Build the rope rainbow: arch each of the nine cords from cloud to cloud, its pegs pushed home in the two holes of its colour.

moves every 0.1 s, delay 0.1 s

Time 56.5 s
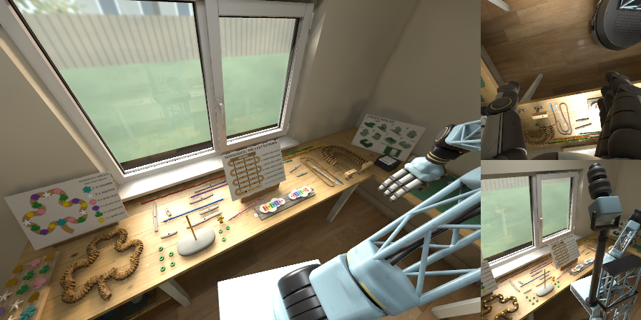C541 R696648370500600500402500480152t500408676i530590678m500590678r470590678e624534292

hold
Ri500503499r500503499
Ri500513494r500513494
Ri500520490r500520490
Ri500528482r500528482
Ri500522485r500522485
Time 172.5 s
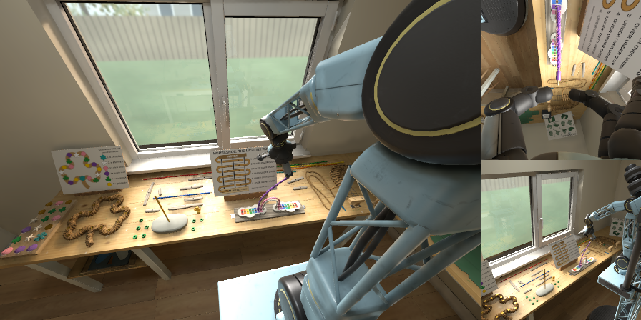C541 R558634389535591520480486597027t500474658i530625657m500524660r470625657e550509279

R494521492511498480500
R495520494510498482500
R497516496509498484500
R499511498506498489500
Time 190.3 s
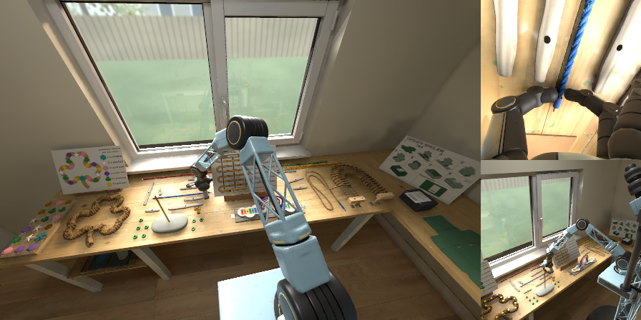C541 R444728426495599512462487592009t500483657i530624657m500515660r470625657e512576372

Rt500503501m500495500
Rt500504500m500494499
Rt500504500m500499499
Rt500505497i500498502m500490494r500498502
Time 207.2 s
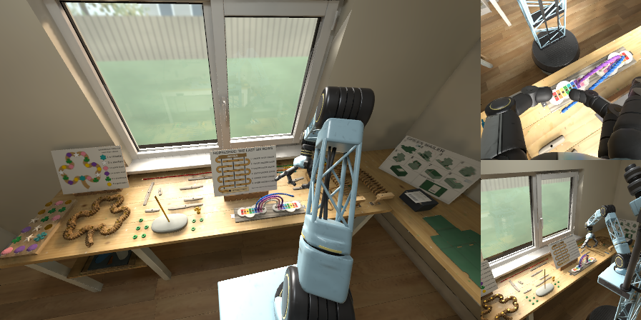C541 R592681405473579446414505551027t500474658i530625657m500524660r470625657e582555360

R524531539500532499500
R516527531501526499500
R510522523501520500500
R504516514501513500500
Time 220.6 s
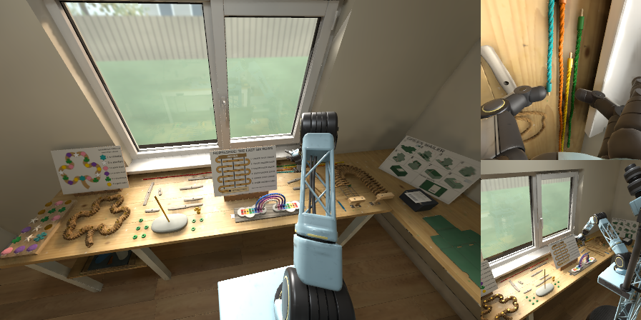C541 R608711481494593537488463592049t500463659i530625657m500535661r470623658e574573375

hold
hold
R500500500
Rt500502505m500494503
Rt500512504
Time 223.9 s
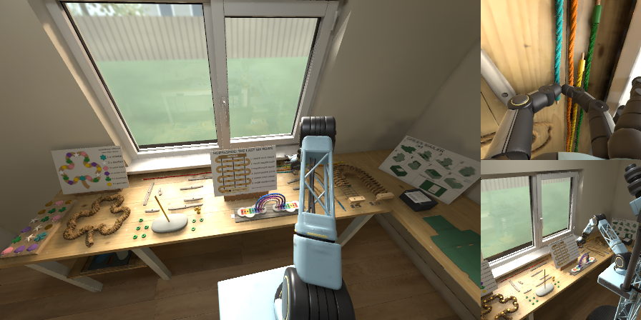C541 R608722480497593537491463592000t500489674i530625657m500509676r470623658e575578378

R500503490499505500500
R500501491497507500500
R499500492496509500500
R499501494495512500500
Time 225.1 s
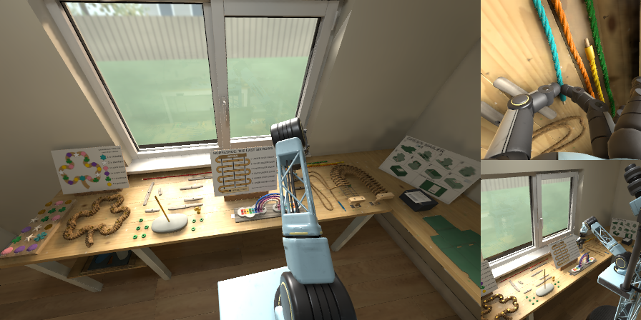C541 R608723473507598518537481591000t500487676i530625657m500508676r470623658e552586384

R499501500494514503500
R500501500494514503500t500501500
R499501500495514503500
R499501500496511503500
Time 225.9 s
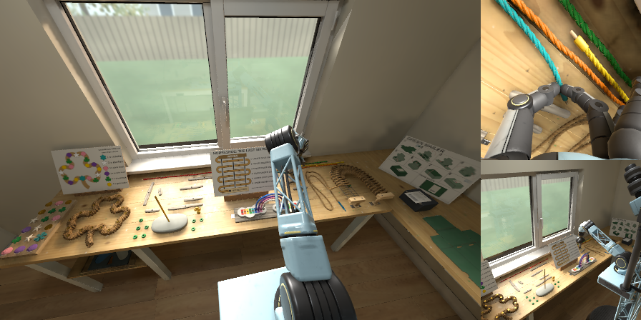C541 R607722473503600503567496575000t500487676i530625657m500508676r470623658e550596387

R500485501
R500487501
R500491500
hold
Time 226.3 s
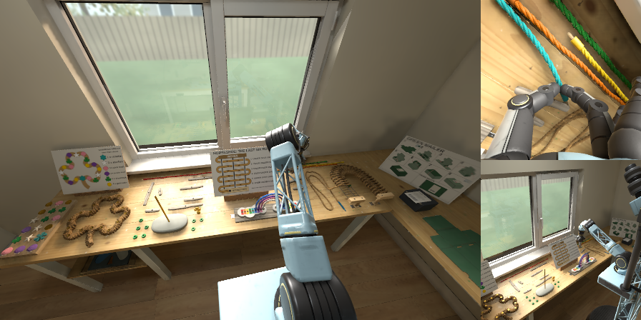C541 R607717473503600503567496574000t500487676i530625657m500508676r470623658e550593386

R500498500
hold
hold
R500501500500497500500
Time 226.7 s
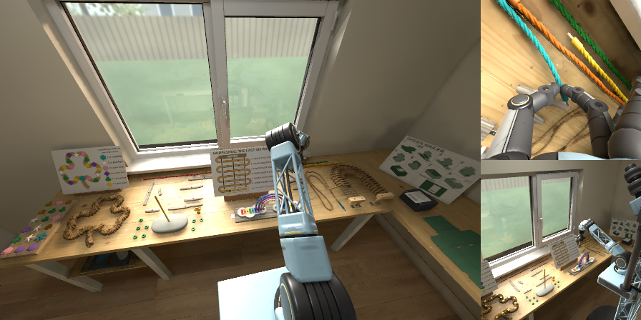C541 R607716473503600503567496574000t500487676i530625657m500508676r470623658e550592386

R500502500500494500500
R500503500500490500500
R500504500500486500500
R500506501500484500500
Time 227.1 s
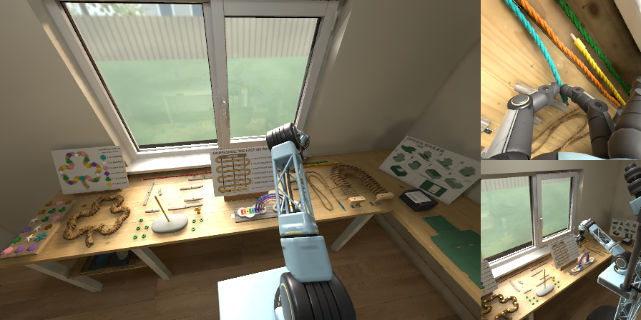C541 R607717473502600503561496580000t500487676i530625657m500508676r470623658e551592386

R500507501500484500500
R501507500500487500500e503504501
R500507500500491500500
R499506500
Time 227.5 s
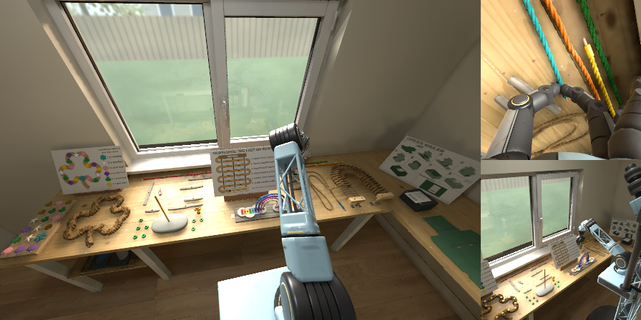C541 R607719473502600503541496591000t500487676i530625657m500508676r470623658e553593386

R500504500500499500500
hold
hold
hold
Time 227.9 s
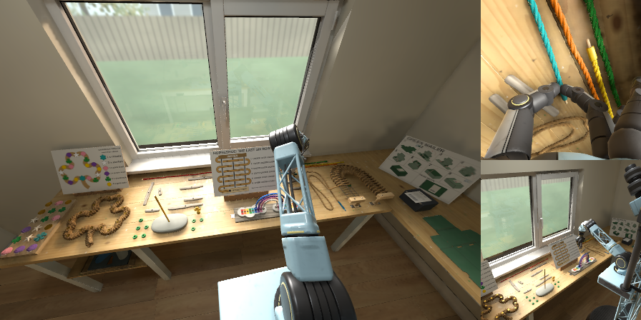C541 R607721473502600503538497593000t500487676i530625657m500508676r470623658e553594386

hold
Rt500476498m500530500
Rt500471490m500533493
Rt500477485m500526488
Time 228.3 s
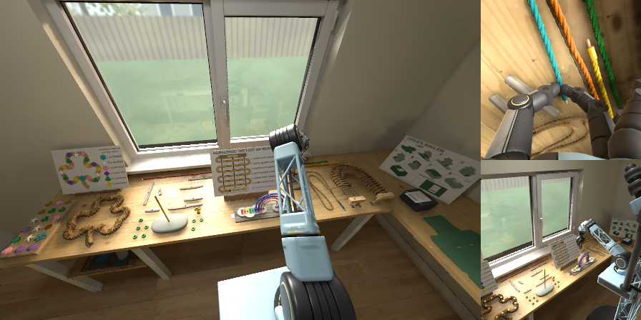C541 R607721473502600503538497593004t500484676i530625657m500511676r470623658e553594386

Rt500490483m500507485
Rt500501488m500496490
Rt500504493m500492495
Rm500491499
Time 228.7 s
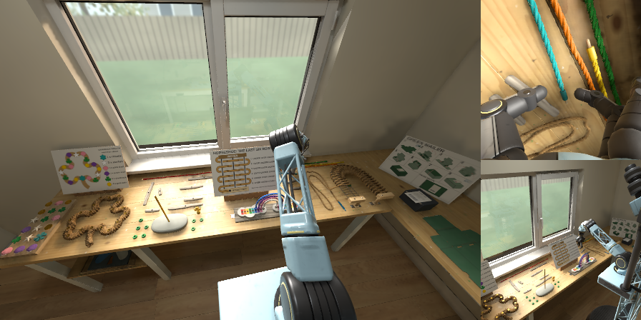C541 R607721473502600503538497593045t500464660i530625657m500533661r470623658e553594386

Rt500503500m500494500
Rt500504502m500496500
Rt500502503m500499500
Rt500500501i500499501m500496498r500500499
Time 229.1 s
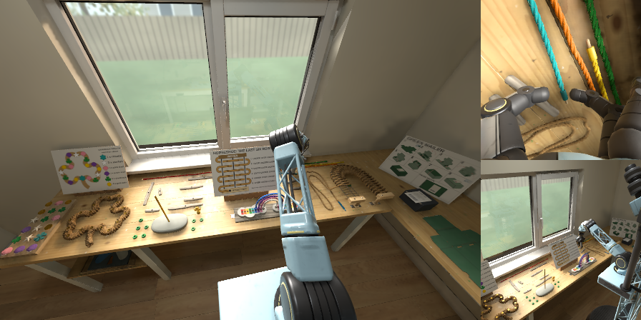C541 R607721473502600503538497592033t500469657i530625657m500525660r470623658e553594386

Rt500500501i500501500m500499500r500501499
R500499500t500504500r500502498
R500498500t500504499i500498502m500497499r500503498
R500498500t500502499i500499501m500501500r500503497
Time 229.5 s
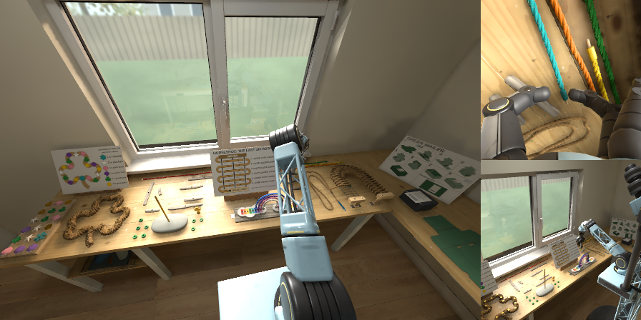C541 R607721473502600503538497592030t500470659i530626656m500523660r470621660e553594386

R500497500t500502499i500501499r500503497
R500496500t500501500r500502498
R500495500
R500495500
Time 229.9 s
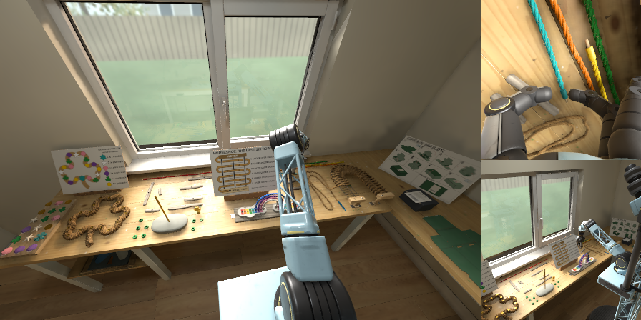C541 R607720473502600503538497593027t500473658i530624658m500524660r470624657e553593386

R500496500
R500497500
hold
hold
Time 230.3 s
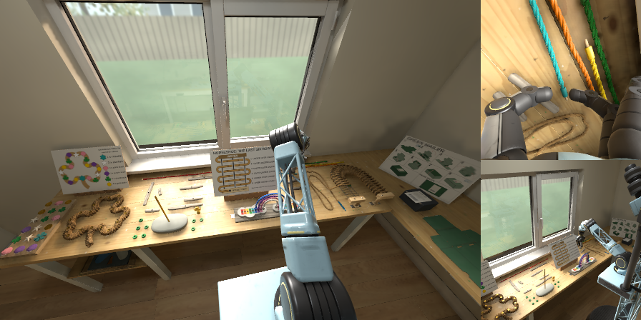C541 R607718473502600503538497593027t500473658i530623658m500524660r470625657e553592386

hold
hold
hold
hold
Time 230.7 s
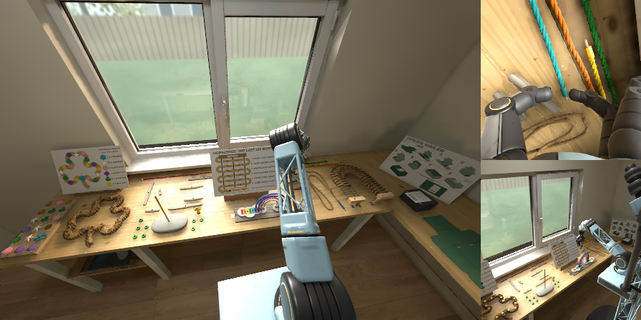C541 R607718473502600503538497593027t500473658i530623658m500524660r470625657e553592386

hold
hold
hold
hold
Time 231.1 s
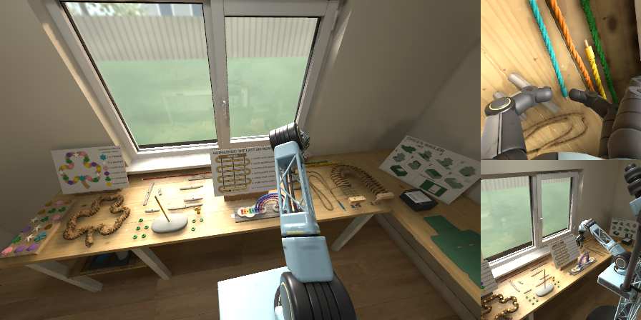C541 R607718473502600503538497593027t500473658i530623658m500524660r470625657e553592386

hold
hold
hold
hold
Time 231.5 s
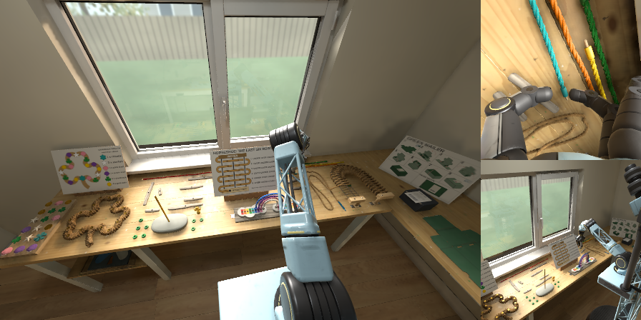C541 R607718473502600503538497592027t500473658i530623658m500524660r470625657e553592386

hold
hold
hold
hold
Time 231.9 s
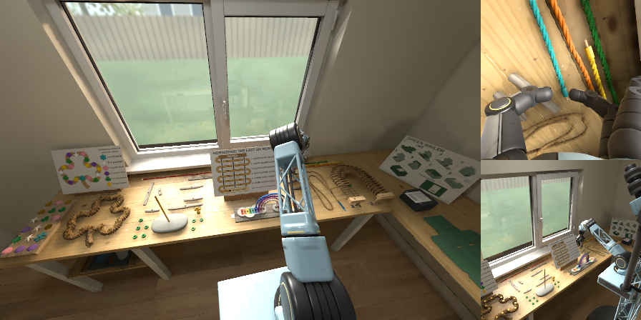C541 R607718473502600503538497592027t500473658i530623658m500524660r470625657e553592386

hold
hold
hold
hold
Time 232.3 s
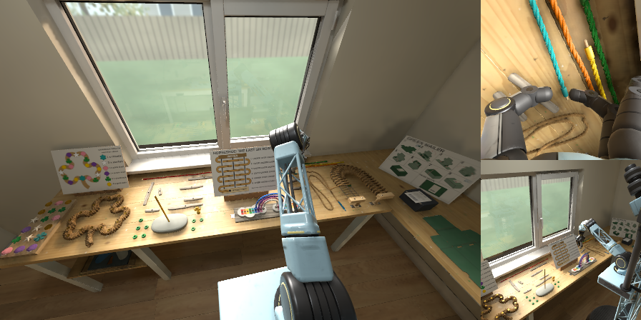C541 R607718473502600503538497592027t500473658i530623658m500524660r470625657e553592386

R501504501501500500500t500501500
R502508501
R503514502502500499500t500503498i500500499m500495498r500498502
R504517502t500501500i500501499m500499500r500501500
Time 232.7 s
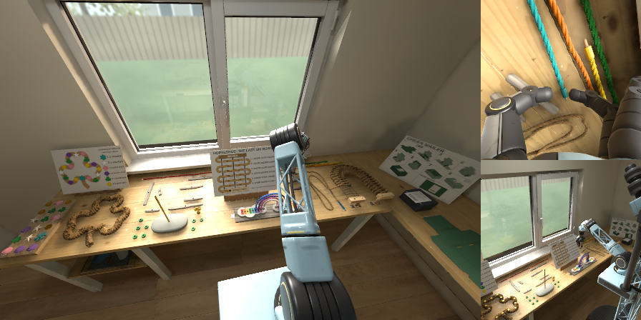C541 R607720474502600504538496592027t500474658i530623658m500524660r470625657e554593386

R503518501502500499500t500501500m500498500r500500501
R502515501t500505499i500501499m500494498r500497503
R500510500t500502501i500504497m500499501r500500499
R500507500t500503499i500502498m500496499r500499501
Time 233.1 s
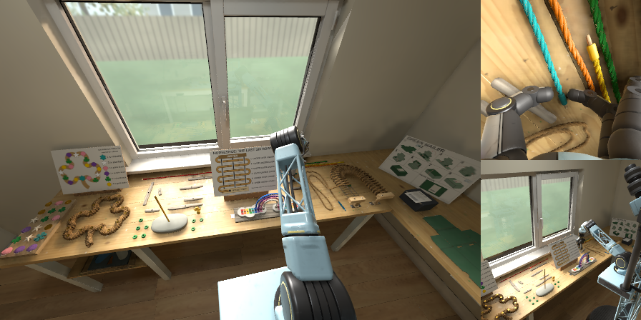C541 R608727475503600506538493592022t500476658i530621660m500521659r470623658e555597387

Rt500499501i500504496m500502502r500502498
Rm500502501
hold
hold
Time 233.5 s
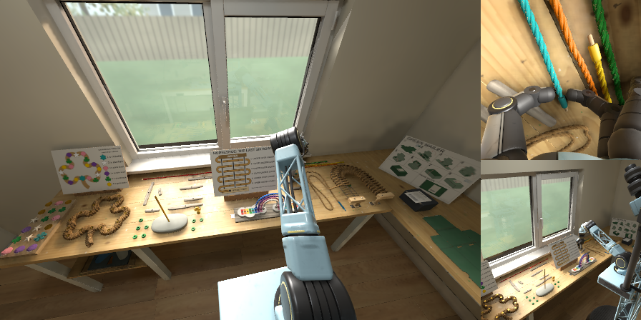C541 R609728475503600506538493592018t500478657i530624657m500520660r470624657e555598387

Rt500498501
hold
hold
hold
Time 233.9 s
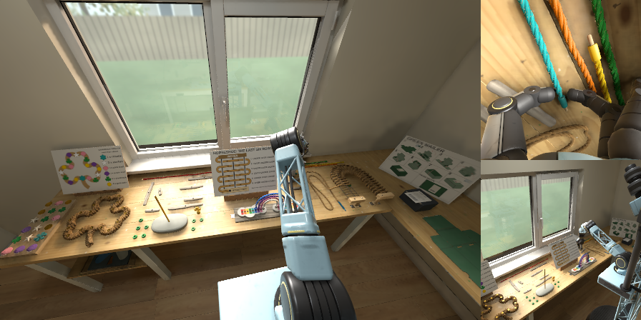C541 R609728475503600506538493592020t500478657i530625657m500521660r470625657e555598387

Rt500498502
Rt500497502
hold
hold
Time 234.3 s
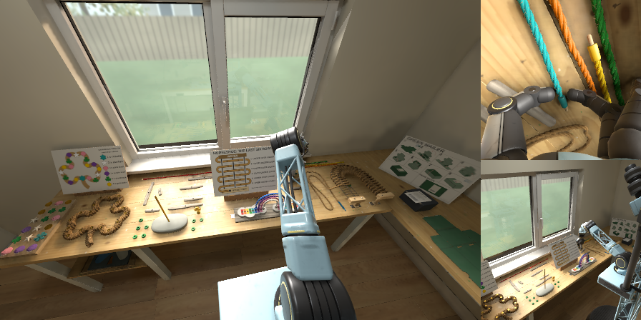C541 R609728475503600506538493592020t500477657i530625657m500521660r470625657e555598387

hold
Rt500501501m500498500
Rt500504500m500495500
hold
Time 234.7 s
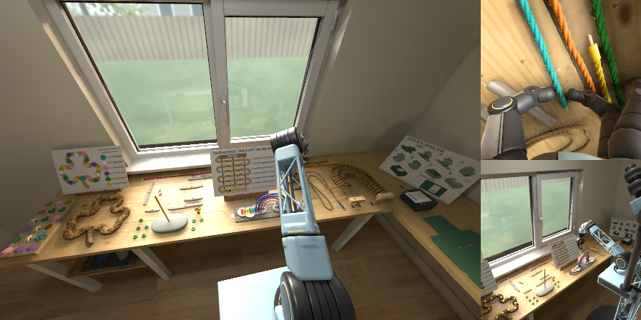C541 R609728475503600506538493592020t500477658i530625657m500521660r470625657e555598387

R500502500t500504500m500495500
Rt500503501m500495500
Rt500503501m500495500
Rt500503501m500495500
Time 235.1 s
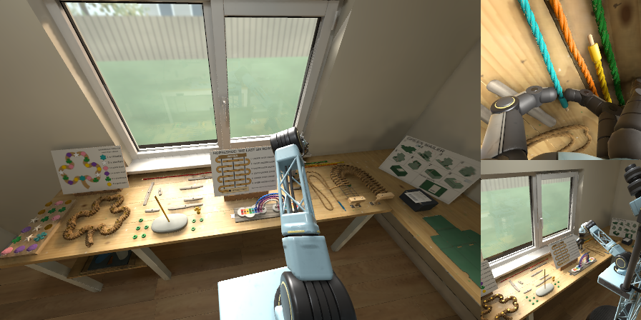C541 R609728475503600506538493592009t500482657i530625657m500514660r470625657e555598388

Rt500504500m500495500
Rt500504500m500494499
Rt500501500m500497499
Rt500504497i500498502m500491495r500498502
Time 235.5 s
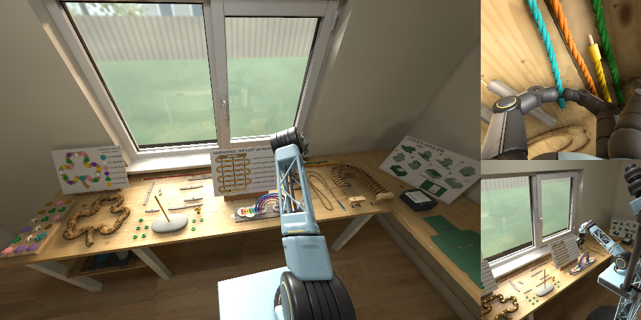C541 R609728475503600506538493592006t500483658i530625657m500512661r470625657e555598388

Rt500511494i500494505m500482489r500493506
Rt500516490i500493506m500474482
Rt500516490i500492506m500474482r500492506
R500501500t500516491i500492506r500492506
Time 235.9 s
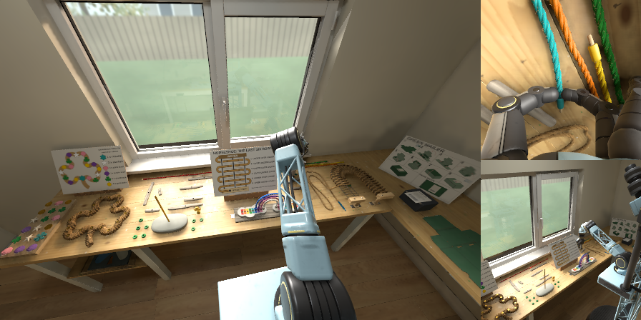C541 R609728475503600506538493592002t500484657i530620660m500510660r470620661e555598388

R500498500i500492506r500492506
R500494500i500492505r500492505
R500488499t500516491i500492505m500475483r500492505
R500481500i500492505r500492505
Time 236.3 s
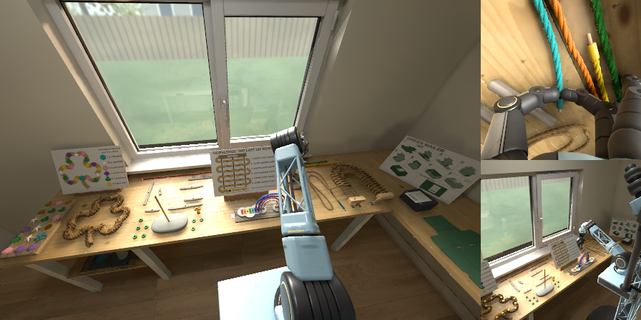C541 R609727475503600506538493592000t500485657i530611667m500509660r470612667e555597387

R500473500i500492505r500492505
R500472500t500516490i500492505m500474482r500492505
R500477500i500492504r500492504e496488496
R500486500i500494503e496494498
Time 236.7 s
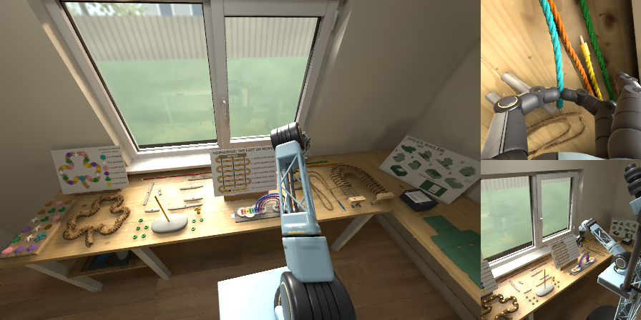C541 R609717475503600507538493592000t500486658i530602673m500509660r470602673e554590385

R499494500
R500498500i500497501r500497501
hold
hold
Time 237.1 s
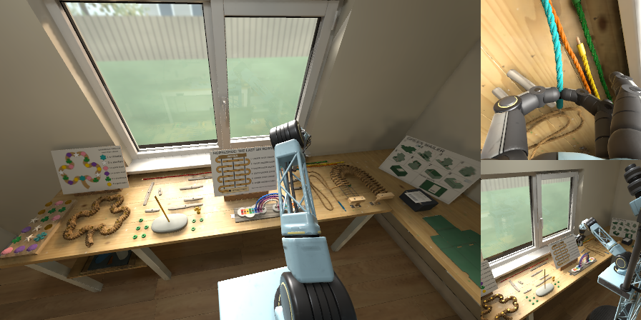C541 R608714475503600506538493592000t500486658i530596676m500509660r470596676e553589384

hold
hold
hold
hold
